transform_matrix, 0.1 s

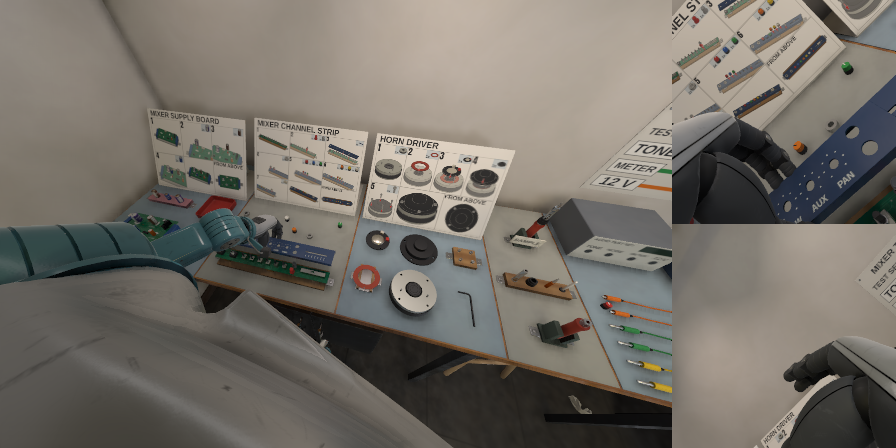R 438 -300 449, 0 100 10, 100 0 2, 96, tips 15 -12 123, 21 106 124, 4 106 125. L 304 422 92, 2 2 -100, -94 -34 -3, 41, tips 16 -18 124, 24 -74 125, 6 -74 125. Base. Head 35 50. Camera 95 44 641, 53 37 -77, 57 -82 0
right matrix: -0.025 1.000 -0.002 0.438 -0.100 -0.001 0.995 -0.300 0.995 0.025 0.100 0.449; gripper: 0.096; thumb: 0.015 -0.012 0.123; index: 0.021 0.106 0.124; middle: 0.004 0.106 0.125
left matrix: 0.337 -0.941 0.024 0.304 -0.942 -0.336 0.018 0.422 -0.009 -0.029 -1.000 0.092; gripper: 0.041; thumb: 0.016 -0.018 0.124; index: 0.024 -0.074 0.125; middle: 0.006 -0.074 0.125
base: 0.000 0.000 0.000
head: 0.611 0.872

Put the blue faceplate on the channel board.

right matrix: -0.024 1.000 -0.001 0.438 -0.099 -0.001 0.995 -0.300 0.995 0.024 0.099 0.448
left matrix: 0.355 -0.935 0.001 0.289 -0.935 -0.355 0.003 0.419 -0.002 -0.002 -1.000 0.085; gripper: 0.026; thumb: 0.016 -0.037 0.120; index: 0.023 -0.063 0.123; middle: 0.006 -0.065 0.123
head: 0.612 0.872
